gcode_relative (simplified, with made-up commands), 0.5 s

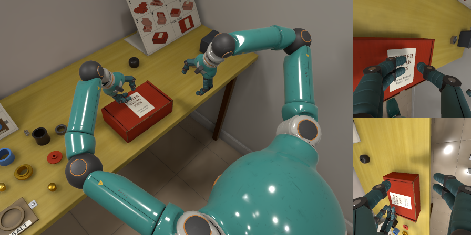R 494 -174 181, 41 2 -91, -91 -2 -41, 80, tips 0 -49 145, 12 47 146, -12 48 147. L 643 14 129, 8 -59 -80, 2 -81 59, 20, tips 0 17 145, 12 -19 147, -12 -20 147. Base. Camera 10 410 883, 43 -46 -78, -68 -73 5

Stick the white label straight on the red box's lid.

T1 G91 G1 X0.0 Y0.0 Z0.0 A0.0 B0.0 C0.0 S79.9
T2 G91 G1 X-25.6 Y103.6 Z36.9 A17.9 B0.8 C0.3 S50.0
T2 M100 (thumb) 0.0 14.6 0.0
T2 M100 (index) 0.0 -13.2 -0.3
T2 M100 (middle) 0.0 -13.1 -1.0
